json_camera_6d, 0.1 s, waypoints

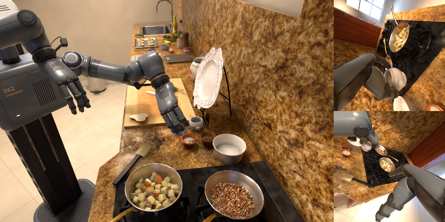R -298 -35 695, 3 84 54, 78 32 -54, 96, tips 17 -13 122, 29 106 124, 6 107 125, -18 107 121. L 37 39 750, 52 70 49, -4 -55 84, 56, tips 17 -11 124, 27 -85 124, 6 -83 124, -15 -78 121. Camera 640, -4 -84 -54
{"right": {"position": [-0.298, -0.035, 0.695], "rotation": [0.629, -0.438, 0.642, 0.776, 0.318, -0.544], "gripper": 0.096, "thumb": [0.017, -0.013, 0.122], "index": [0.029, 0.106, 0.124], "middle": [0.006, 0.107, 0.125], "ring": [-0.018, 0.107, 0.121]}, "left": {"position": [0.037, 0.039, 0.750], "rotation": [-0.854, 0.452, 0.259, -0.037, -0.549, 0.835], "gripper": 0.056, "thumb": [0.017, -0.011, 0.124], "index": [0.027, -0.085, 0.124], "middle": [0.006, -0.083, 0.124], "ring": [-0.015, -0.078, 0.121]}}

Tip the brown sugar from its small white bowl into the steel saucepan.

{"right": {"position": [-0.298, -0.035, 0.695], "rotation": [0.629, -0.440, 0.641, 0.776, 0.318, -0.544], "gripper": 0.096, "thumb": [0.017, -0.013, 0.122], "index": [0.029, 0.106, 0.124], "middle": [0.006, 0.107, 0.125], "ring": [-0.018, 0.107, 0.121]}, "left": {"position": [-0.007, 0.083, 0.673], "rotation": [-0.921, 0.388, 0.044, -0.184, -0.531, 0.827], "gripper": 0.041, "thumb": [0.020, -0.030, 0.122], "index": [0.026, -0.070, 0.123], "middle": [0.006, -0.078, 0.124], "ring": [-0.016, -0.077, 0.121]}}
